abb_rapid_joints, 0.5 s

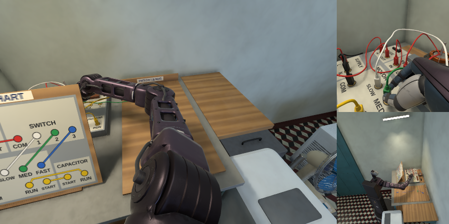R joints 36 71 -30 74 -86 43 -152, 561 -448 68, 33 56 -76, 87 -49 2, 1, tips 13 29 104, 13 48 105, 5 38 53, -9 35 47, -18 35 43. Torso joints 576. Base. Head -80 42. Camera 65 -85 484, 13 -73 -67, -98 -17 0
MoveAbsJ [35.9,71.0,-29.6,73.8,-86.4,42.7,-152.3], vmax, fine, tool0;
g_MoveTo 1.4;
Set_thumb [13.2,29.3,103.8];
Set_index [13.5,48.4,105.5];
Set_middle [5.4,38.1,52.6];
Set_ring [-8.6,35.2,46.7];
Set_little [-18.4,35.5,42.6];
Set_torso [576.2];
Set_base [0.0,0.0,0.0];
Set_head [-80.0,42.0];

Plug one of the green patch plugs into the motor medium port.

MoveAbsJ [34.9,70.0,-29.8,72.9,-86.2,41.5,-153.5], vmax, fine, tool0;
g_MoveTo 0.0;
Set_thumb [16.2,56.4,90.8];
Set_index [19.4,20.4,90.4];
Set_middle [5.4,37.6,53.1];
Set_ring [-8.6,36.2,46.8];
Set_little [-18.1,35.5,42.5];
Set_base [0.0,-0.1,0.0];
